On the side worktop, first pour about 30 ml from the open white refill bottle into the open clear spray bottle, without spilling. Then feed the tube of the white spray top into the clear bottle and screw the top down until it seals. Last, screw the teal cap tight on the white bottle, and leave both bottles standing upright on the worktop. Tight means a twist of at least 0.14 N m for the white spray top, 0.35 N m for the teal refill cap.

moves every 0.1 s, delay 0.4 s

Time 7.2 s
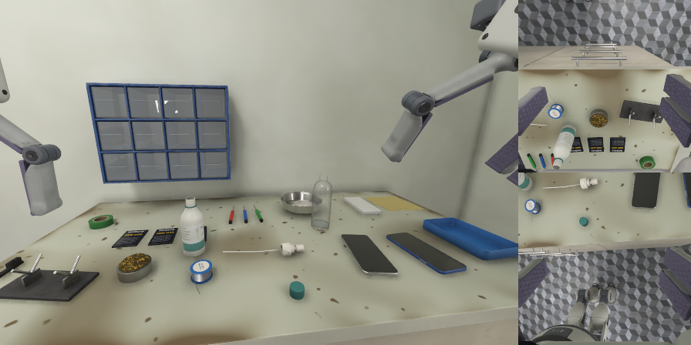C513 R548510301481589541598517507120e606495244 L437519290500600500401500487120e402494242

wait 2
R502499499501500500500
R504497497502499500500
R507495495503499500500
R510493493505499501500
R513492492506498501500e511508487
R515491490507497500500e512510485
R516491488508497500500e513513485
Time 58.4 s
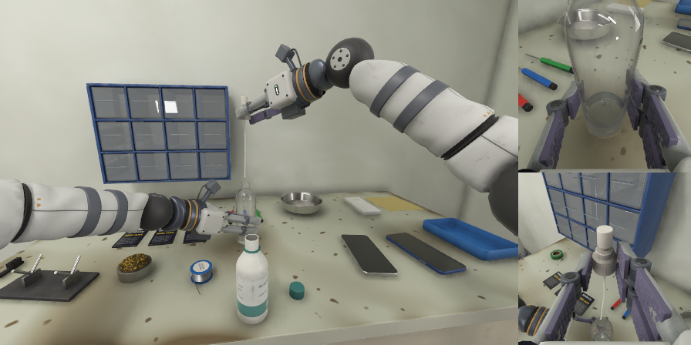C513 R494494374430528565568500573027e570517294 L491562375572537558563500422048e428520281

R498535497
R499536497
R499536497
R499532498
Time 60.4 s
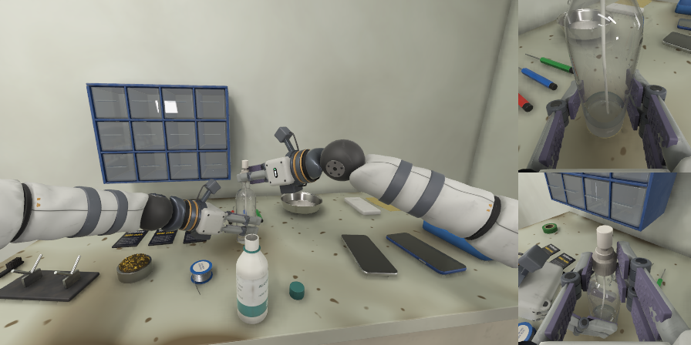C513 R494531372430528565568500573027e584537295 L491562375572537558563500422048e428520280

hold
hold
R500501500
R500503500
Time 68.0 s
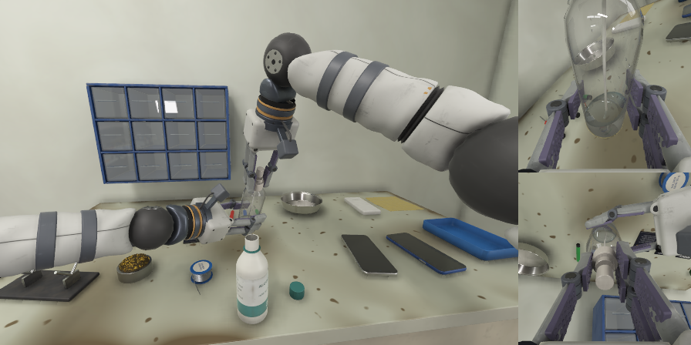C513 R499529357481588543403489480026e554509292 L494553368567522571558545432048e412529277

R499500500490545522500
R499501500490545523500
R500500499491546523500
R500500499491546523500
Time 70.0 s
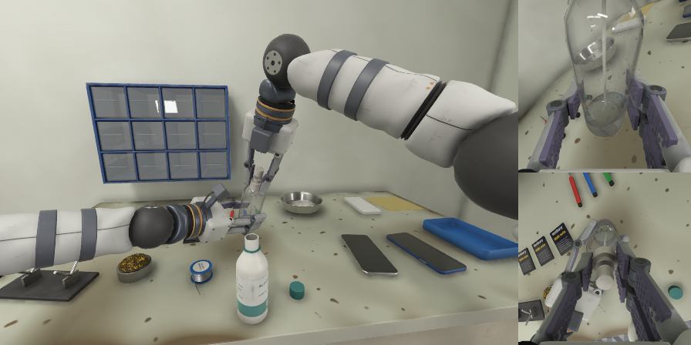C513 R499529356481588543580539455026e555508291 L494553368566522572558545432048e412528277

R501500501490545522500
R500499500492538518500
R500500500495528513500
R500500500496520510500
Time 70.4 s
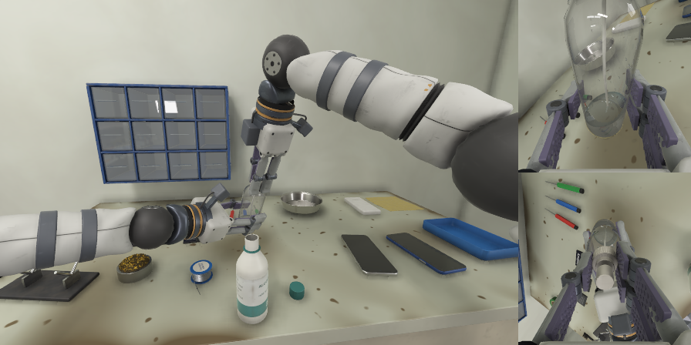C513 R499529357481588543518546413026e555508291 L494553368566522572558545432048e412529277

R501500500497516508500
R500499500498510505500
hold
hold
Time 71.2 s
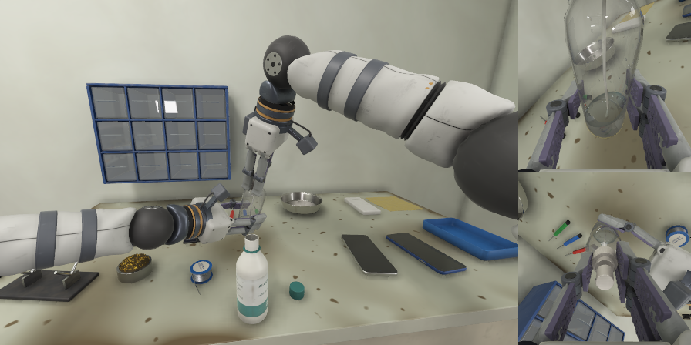C513 R499529357481588543451529418026e555508291 L494553368566522572558545432048e412529277

hold
hold
hold
hold
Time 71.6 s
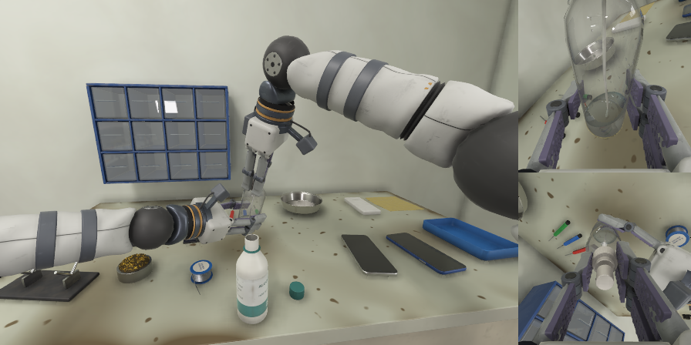C513 R499529357481588543451529418026e554508291 L494553368566522572558545432048e412529277

hold
R500500500504481490500
R500500500509461481500
R500500499510454478500
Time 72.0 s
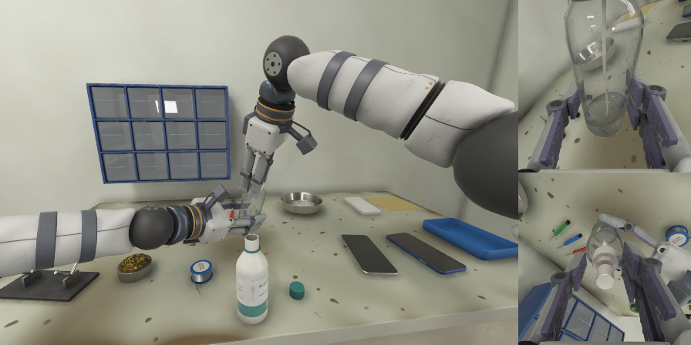C513 R499529357481588543451529418042e555508291 L494553368566522572558545432048e412529277

R501500500510454478500
R500500500510453477500
R500500500509456478500
R500500500506473487500
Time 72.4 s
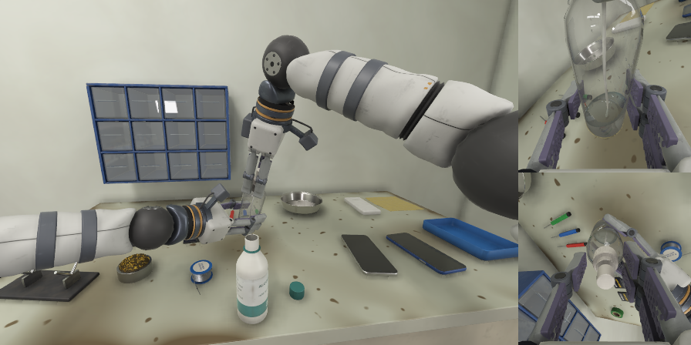C513 R499529357481588543489542410042e555508291 L494553368566522572558545432048e412529277

hold
hold
R500499500500500500500
hold
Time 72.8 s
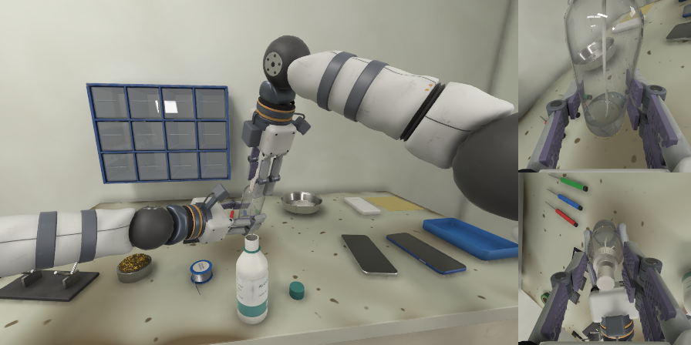C513 R499529357481588543557545432042e555508291 L494553368566522572558545432048e412529277

hold
R500500500500501500479
hold
R500500500500500500500
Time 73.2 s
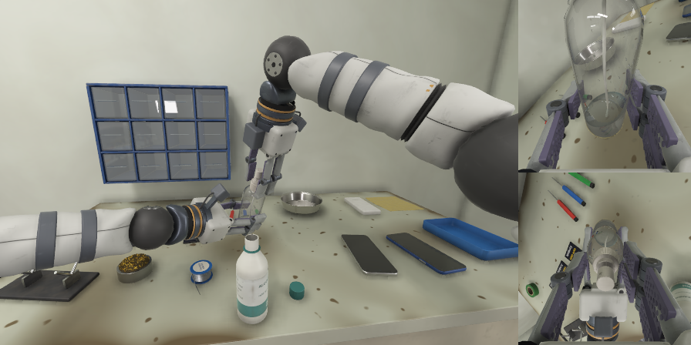C513 R499529357481588543561545434042e555508291 L494553368566522572558545432048e412529277

hold
hold
hold
hold
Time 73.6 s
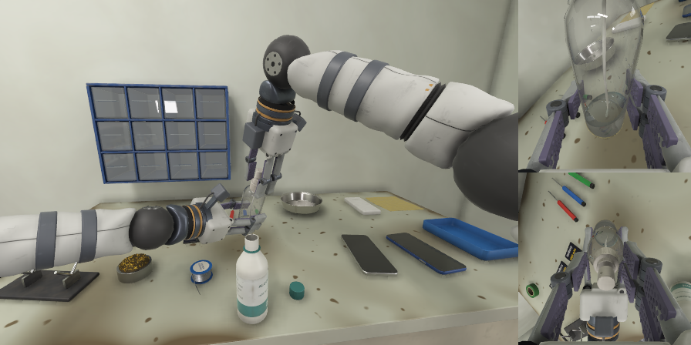C513 R499529357481588543560545434042e555508291 L494553368566522572558545432048e412529277

hold
R500500500500502501494
R500500500497514507500
R500500500494526513500
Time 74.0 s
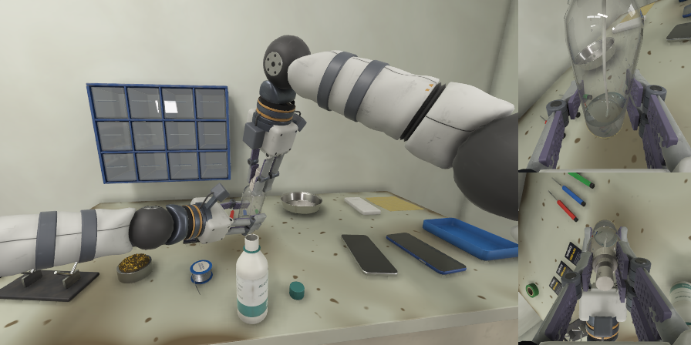C513 R499529357481588543560545434026e555508291 L494553368566522572558545432048e412529277

R500500500493532516500
R499500500493534516500
R499500500493534517500
R499500500493533517500
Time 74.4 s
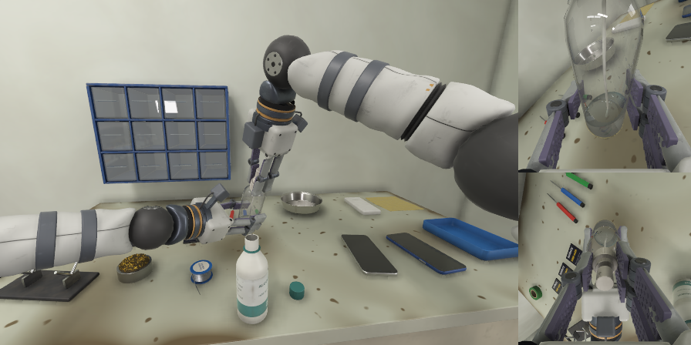C513 R499529357481588543547546425026e555508291 L494553368566522572558545432048e412529277

R500500500494529515500 L501500500
R500500501494524512500
R500500501496519509500
R499500501497516508500
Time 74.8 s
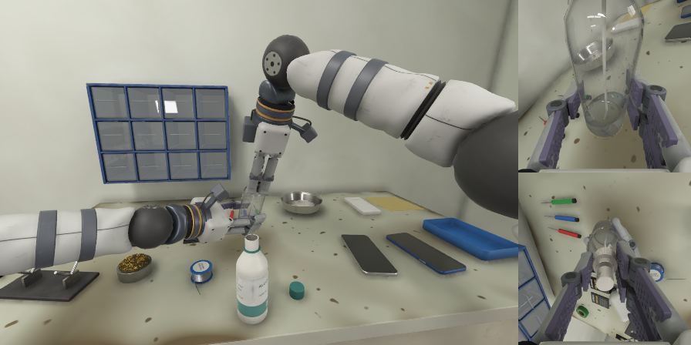C513 R499529357481588543495543410027e555508291 L494553368567522571558544431048e412528277

R500500500498510505500
hold
hold
R500500501500500500516
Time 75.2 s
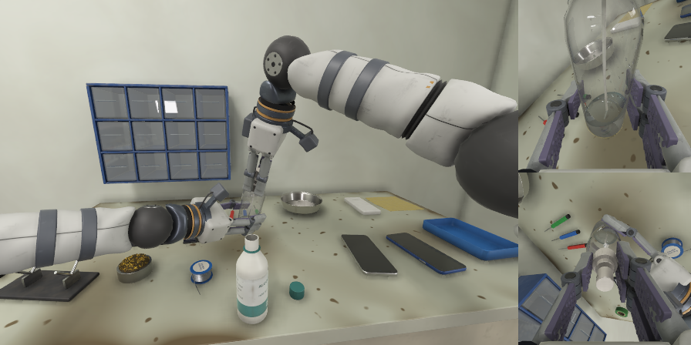C513 R499529357481588543460533415026e555507291 L494553368567522571558544432048e412528277

hold
hold
R499500500
hold
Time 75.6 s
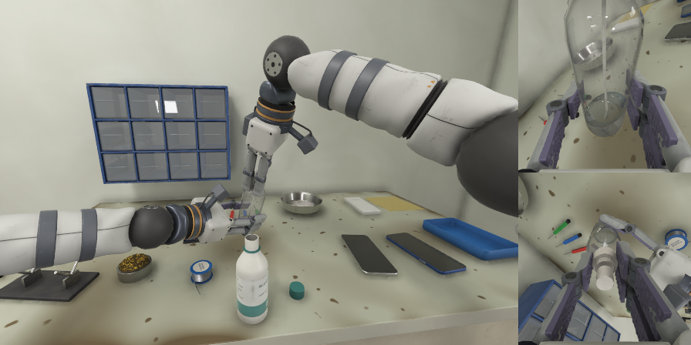C513 R499529357481588543454531417026e555507291 L494553368567522571558545432048e412528277

hold
hold
hold
R500500500503486493500
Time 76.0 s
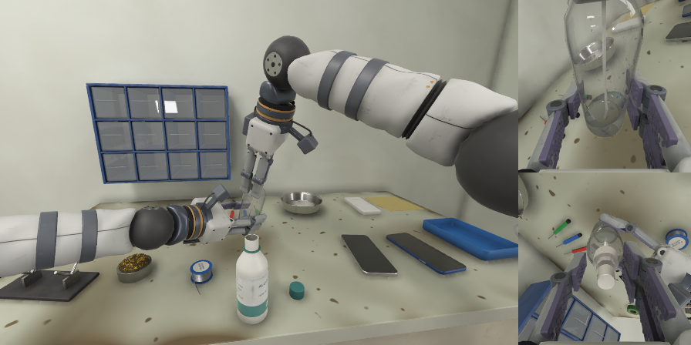C513 R499529357481588543454531417042e555507291 L494554368566522572558545432048e412529277

R500500500506471486500
R500500500507465483500
R500500500508465483500
R500500500508465483500
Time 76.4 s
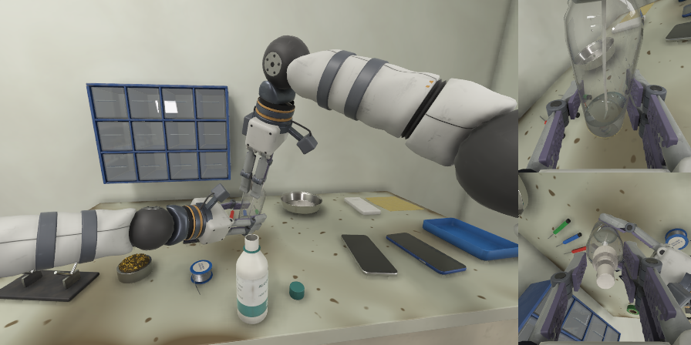C513 R499529357481588543457532416042e555507291 L494553368566522572558545432048e412529277

R500500500507467484500
R500500500504479490500
hold
hold
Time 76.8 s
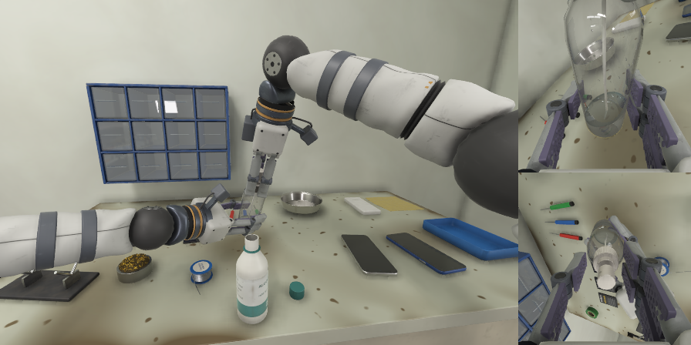C513 R499529357481588543512546412042e555508291 L494553368566522572558545432048e412529277

hold
R500500500500500500479
hold
hold
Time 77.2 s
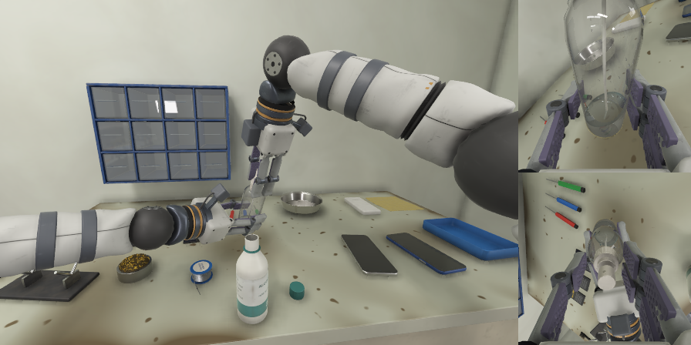C513 R499529357481588543539547421042e555508291 L494553368566522572558545432048e412529277

hold
hold
hold
hold
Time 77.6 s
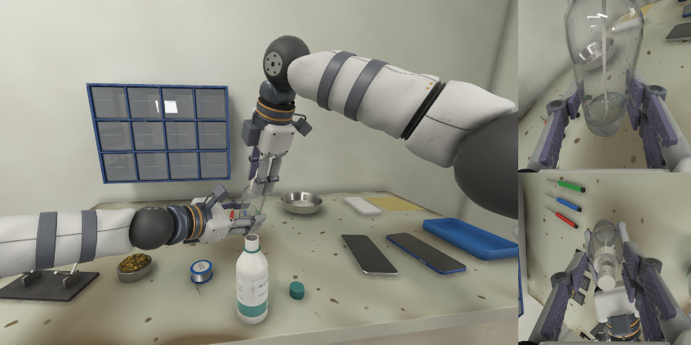C513 R499529357481588543539547421042e555508291 L494553368566522572558545432048e412529277

hold
R500500500499508504494
R500500500496522511500
R500500501493533516500
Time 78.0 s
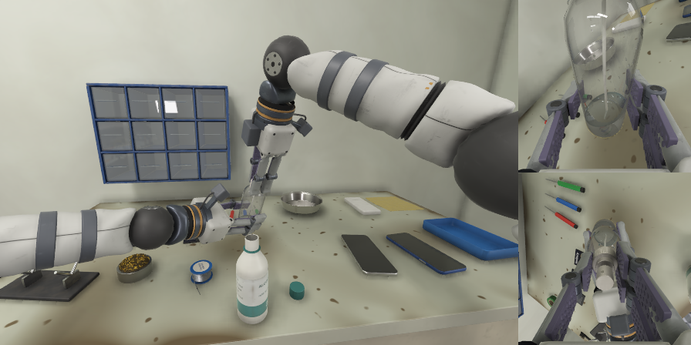C513 R499529357481588543539547421026e555508291 L494553368566522572558545432048e412529277

R499500501492536518500e498502501
R499500501493533516500
R500500500494528514500
R500499500496523511500
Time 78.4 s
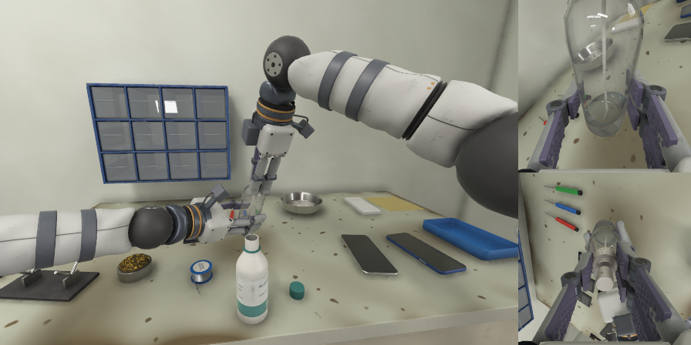C513 R499529357481588543518546413027e555508291 L494553368567522571558545431048e412528277

R500500500497518509500
R500500501497513507500
hold
hold
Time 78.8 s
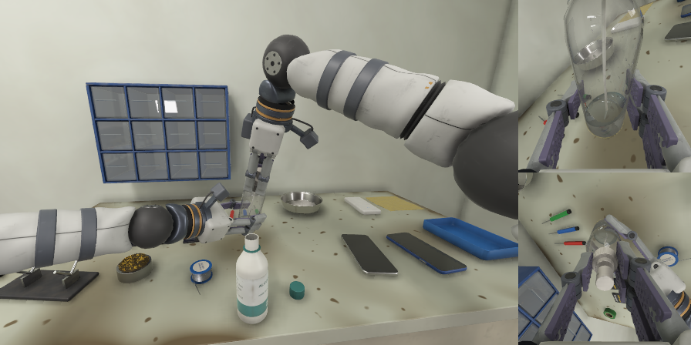C513 R499529357481588543469536412027e555508291 L494553368567522571557544431048e412528277

R499500500
hold
R499500500500501501516
hold
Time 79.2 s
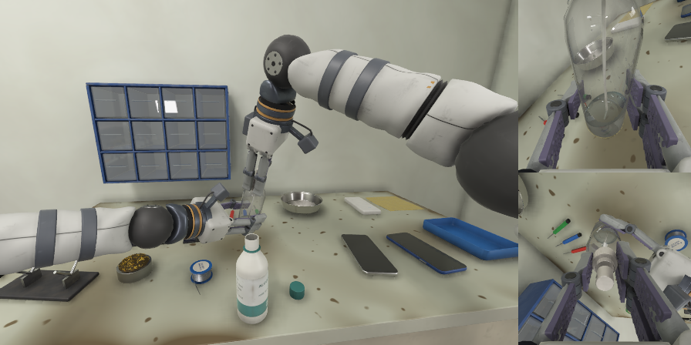C513 R499529357481588543455531416026e555508291 L494553368567522571558545432048e412528277

R500500501
hold
hold
hold
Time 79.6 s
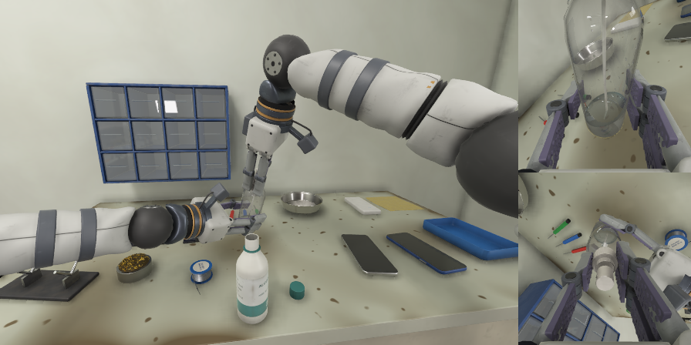C513 R499529357481588543455531417026e555507291 L494553368567522571558545432048e412528277

hold
hold
R502490495502497498518 L500500500500500500507
R504479490504493497500
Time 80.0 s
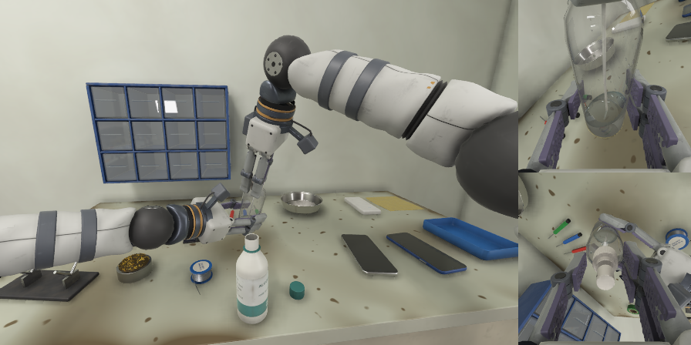C513 R499529357481588543454531417042e555508291 L494553368566522572558545432048e412529277

R506472486506490496500
R507472484506488495500
R509480484503486493500 L499500501499500499500
R510491485500485492500 L499500501497500499500
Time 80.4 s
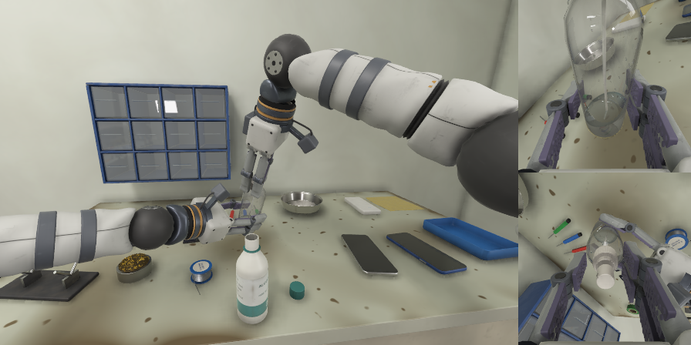C513 R500526355481588544457533416042e556505289 L494553368566522572558545432048e412529277

R510501485498485490500 L499501502496500499500
R511506485497485490500 L499501502496499499500
R511510485495485490500 L499501502496500498500
R512513485494485489500 L499501502495500498500
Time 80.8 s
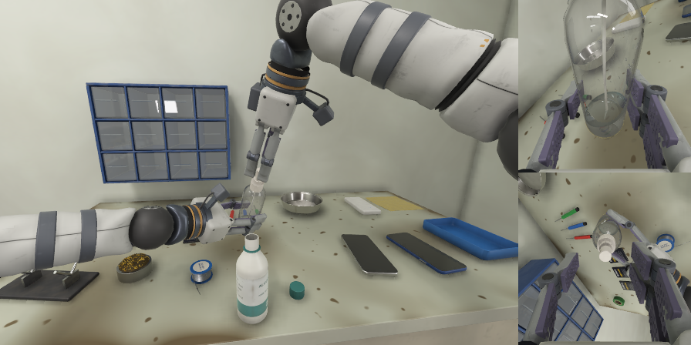C513 R503517349480586546477542412060e561502287 L494553368567522571559544432049e412528277

R514520483493486489500 L499502503495500498500
R515528480491487490500 L499502502495500498500
R516536480488488491500 L500502502495500498500
R515541481486490492500e513510504 L499501503494499497500
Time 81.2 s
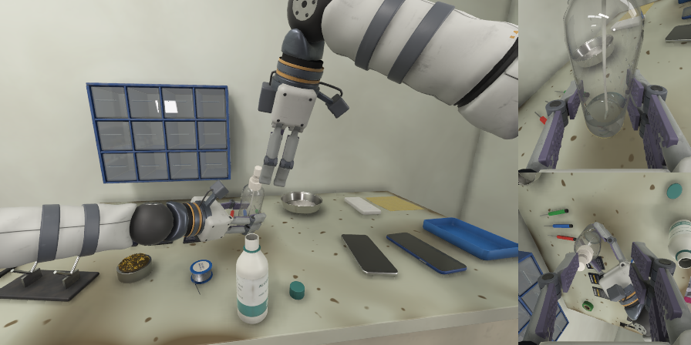C513 R508519342483591538503539408060e564502287 L494554369567525570559538429049e414525277

R512542484485493492500e507506502 L498502503494499497500
R508539489485495493500e499508505 L498502503494500498500
R503533494487498495500e494506505 L499503503494500498500
R501524498491500496500e492504504 L499503504494500498500
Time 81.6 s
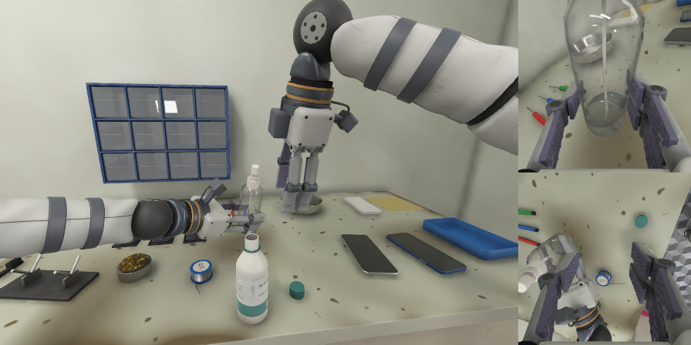C513 R514532334491597522526524407060e571507288 L493555370568528568561530427049e417521277

R500512499495500498500e494501502 L498502503494500497500
L499502502494500497500
L499501503495500498500
L499504503495500498500
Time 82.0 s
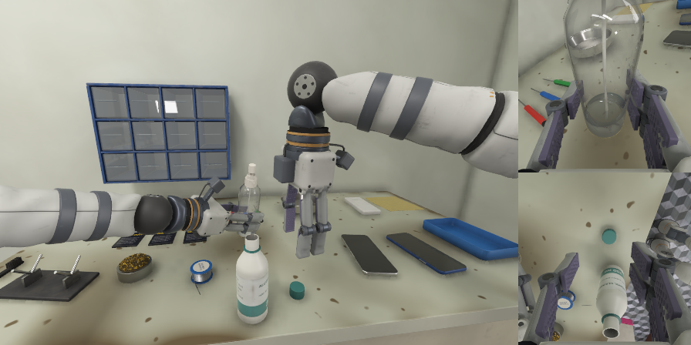C513 R517548330499600503533503406060e569509290 L493556372569532565562521424049e421518278

L499505502495500498500
L499507502495500498500
L499507502495499498500
L499508502496500498500
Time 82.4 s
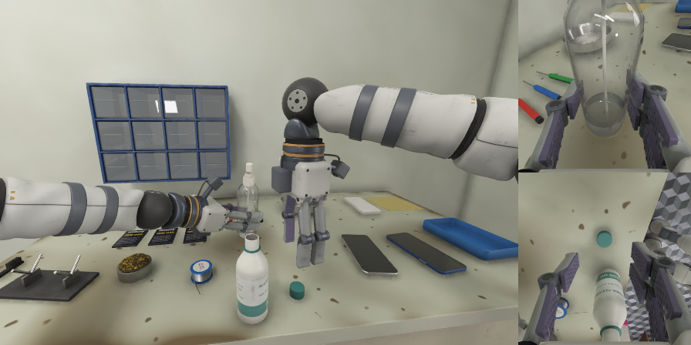C513 R517550330500600500533500406060e569509290 L492557373570534562562512423049e425517279

L499507502497500498500
L499505502497500499500
L499503501
hold
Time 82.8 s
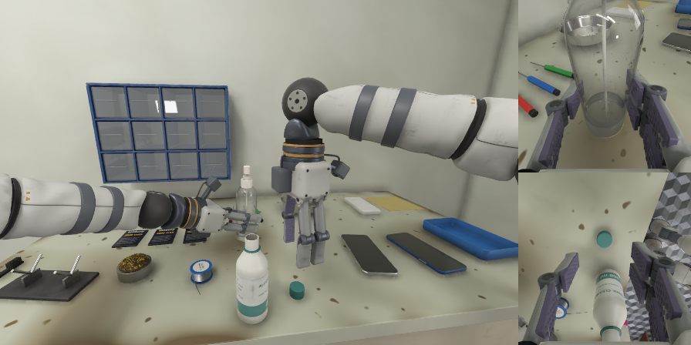C513 R517550330500600500533500406060e569509290 L492560374571537560563504422049e427518280

hold
L500501500499500500536
hold
L501501500500500500500
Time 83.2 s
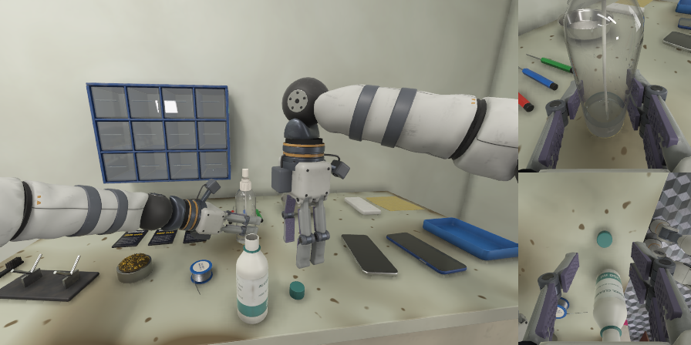C513 R517550330500600500533500406060e569509290 L491562374572537558563501422049e428519280

hold
hold
hold
R500500500500488500500 L495499496
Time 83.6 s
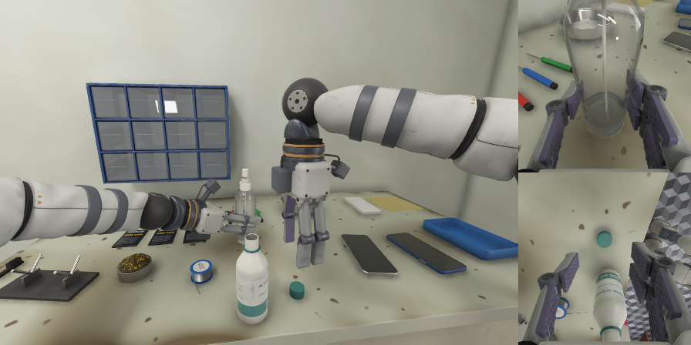C513 R517550330500600500533500406060e569509290 L491562374572538558563500422054e428519280

R500500500500467500500 L486498490
R500500500500453500500 L478497483
R500500500500449500500e501501500 L473496478
R500500500500448500500 L471496473500501500500
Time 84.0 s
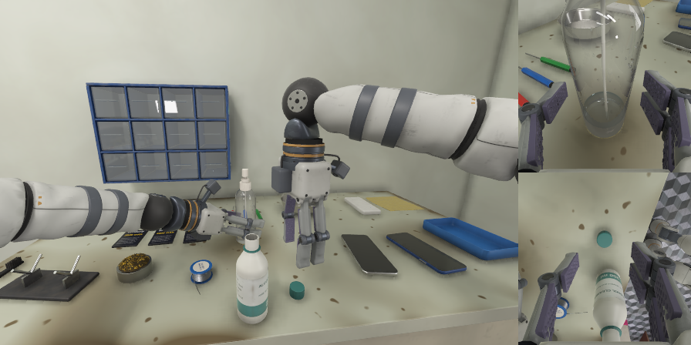C513 R517550330500600500535500406060e569509290 L491562374572538558563500422085e427519280

R500500500500447500500e500499499 L472496469500502499500
R500501500500448500500 L481498463501503498500
R500500500501448500500 L492499456502505497500
R500499500501448500500e501497498 L501499452502506497500
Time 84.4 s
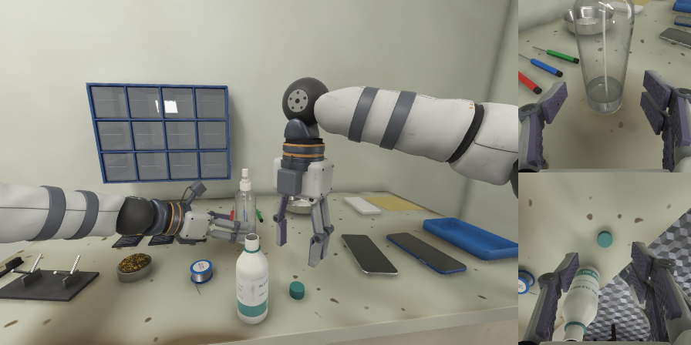C513 R517550330500600500586500450060e569510291 L482560366572537559563500423085e414515273

R500500500500448500500 L505500450502507496500
R500500500500448500500 L506500448502507495500
R500501500500448500500e500498499 L506502449502507495500
R500500500500448500500 L506501451503507496500
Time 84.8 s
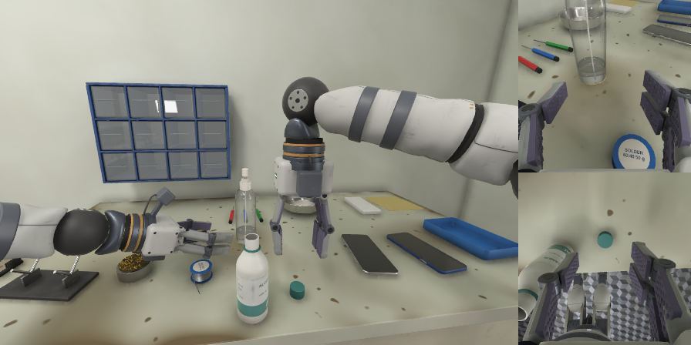C513 R517550330500600500597500526060e569510291 L475559349575533557560500420085e398516261

R500499500500448500500 L505501455503507496500
R500500500500448500500e500500500 L505501462502506497500
R500501500500448500500 L504500472501505498500
R500499500500448500500e500499499 L503500481500504498500
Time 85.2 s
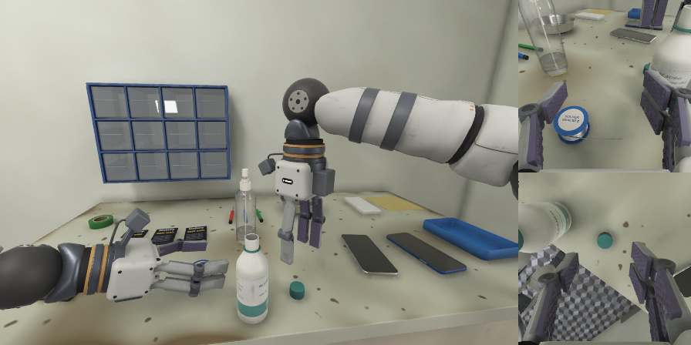C513 R517550330500600500550500586060e569510291 L477560328582526551553500415085e386524250

R501500501500448500500e500497498
R500500501500447500500 L501501498
R500500500500447500500
R500500500500448500500e500499499 L500500500
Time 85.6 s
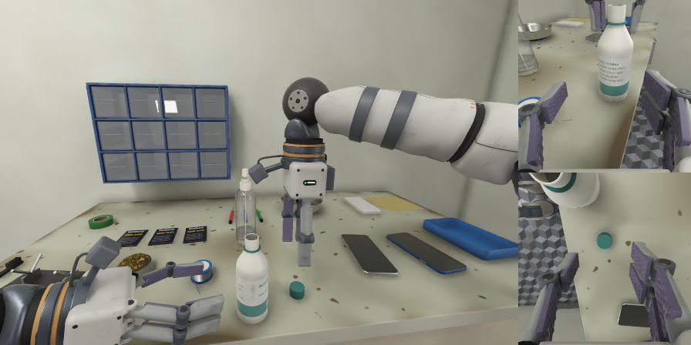C513 R517550330500600500475500597060e569511291 L479560313586521546547500412085e381528243

R500500500501448500500
R500500499501448500500e501498499
R500500500500448500500
R500500500500447500500
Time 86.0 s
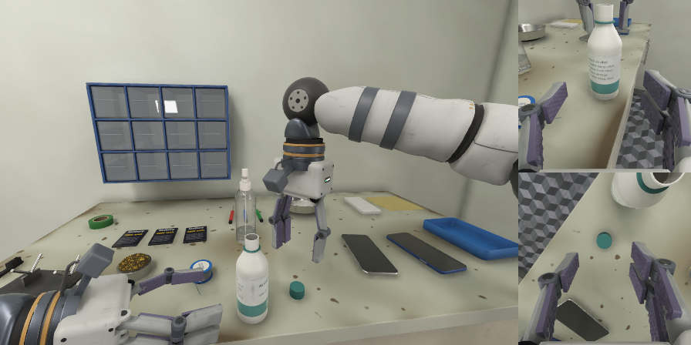C513 R517550330500600500414500551060e569510291 L479560312587521545546500411085e381528243

R500501500500448499500
R500500500500460499500
R500500500500480500500
R500500500
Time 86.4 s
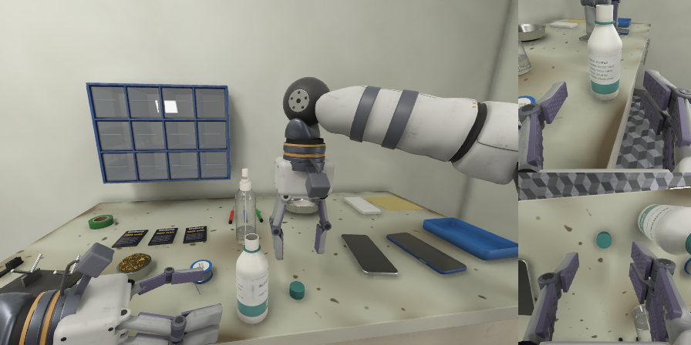C513 R517550330500600500403500475060e569511291 L479560312587521545546500411085e381528243

hold
hold
R500513500500501500486 L511503505
R500526500 L522506511
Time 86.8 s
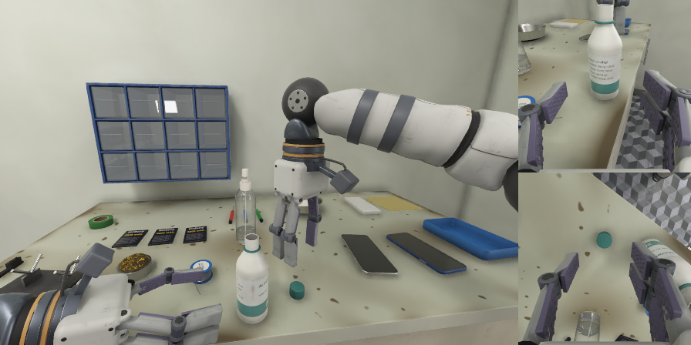C513 R517550330500600500425500434060e569513292 L479560312587521545546500411085e381528243

R501536501500500500500e509512504 L530509516
R500538501 L532508517
R500533500 L529505515
R500525500 L522503512
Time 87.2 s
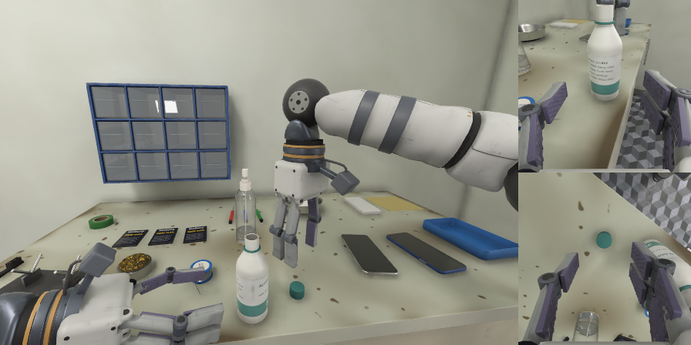C513 R517554330500600500425500434060e571515293 L483561313587521544546500411085e383531248

R500513500 L512501506
R500504499 L504500502
hold
hold
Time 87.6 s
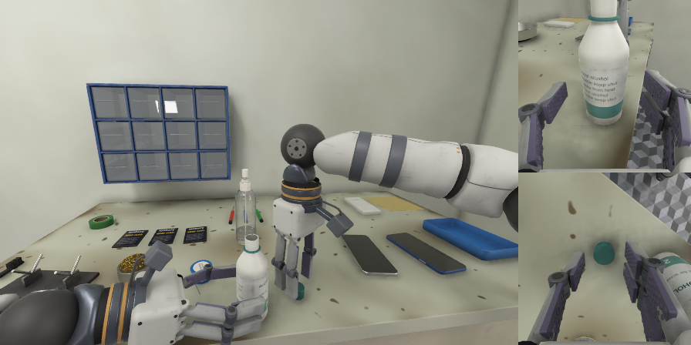C513 R517569330500600500425500434046e574520294 L495564320587521544545500411085e389538260

R500500500500500500466 L500500500500500500460
L500500500500500500460
L500500500500500500460
hold
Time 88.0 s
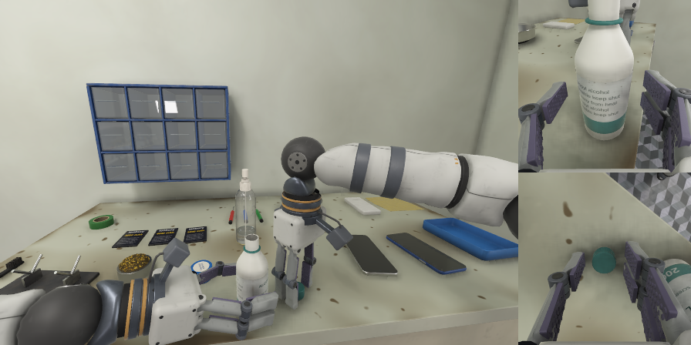C513 R517571330500600500425500434046e574521295 L497564321587521545546500411085e390540261

L500500500500500500463
hold
hold
hold
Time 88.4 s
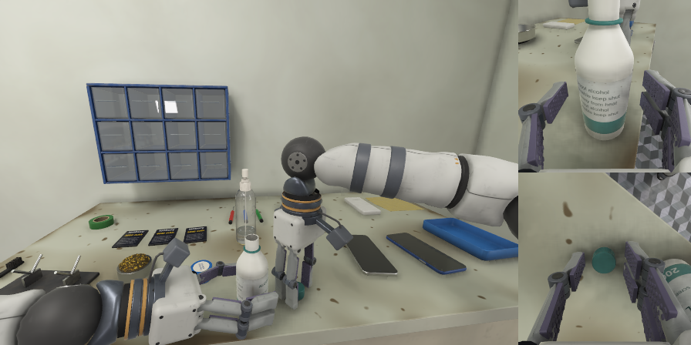C513 R517571330500600500425500434043e574521295 L497564321587521545546500411068e390540261

R500498500
R500488500 L500500500500500500490
R500476500
R500464500
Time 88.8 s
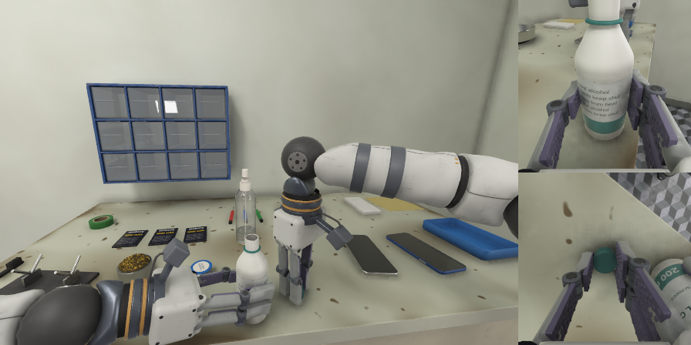C513 R517571330500600500425500434025e574521294 L497564321587521545546500411048e390540261

R500457500
R500452500
R499450500
R494451498
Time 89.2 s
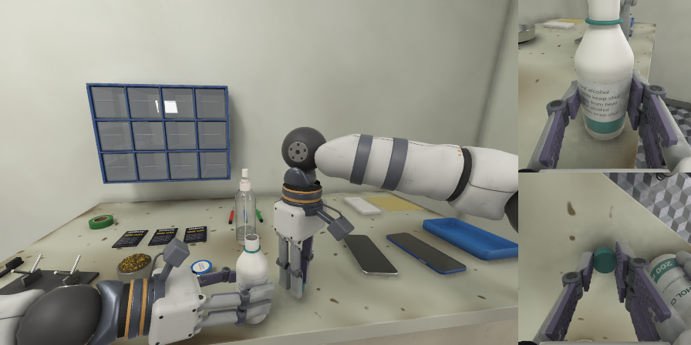C513 R517563330500600500425500434025e572517293 L497564321587521545546500411048e390540261

R489457495
R480471491
R473485487
R470496486
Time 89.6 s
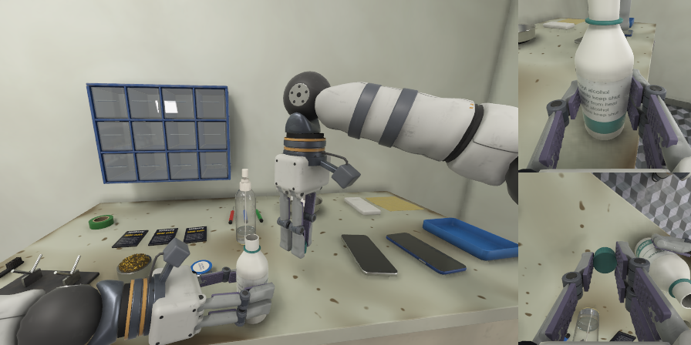C513 R517542330499600500425500434025e565508290 L497564321587521545546500411048e390540261

R471499487
R475501489
R479501491
R488501495
